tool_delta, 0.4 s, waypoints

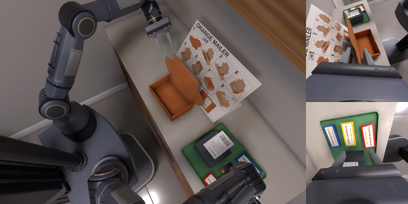R 246 735 7, 12 99 6, -85 13 -51, 72. L 25 611 533, 37 65 -67, -93 25 -27, 40. Base. Camera 865, -6 91 40, 100 6 0

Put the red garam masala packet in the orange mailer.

R525549546485497482500 L489491497509534461500 B500500500
